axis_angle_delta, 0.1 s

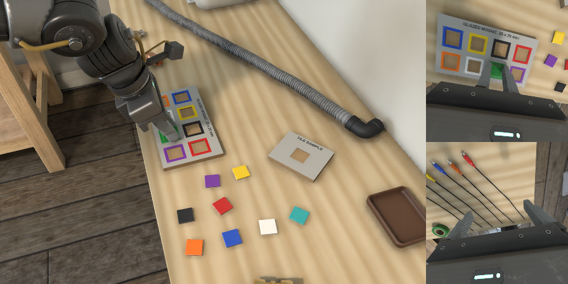R 498 23 114, 0 0 -100, 0 -100 0, 110. L 410 706 24, 34 0 -94, 0 -100 0, 24. Camera 374 209 526, 15 65 -74, 96 -28 -5

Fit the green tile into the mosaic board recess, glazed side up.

right position: 0.0 0.0 0.0
left position: 0.0 0.0 0.0; gripper: 3.9
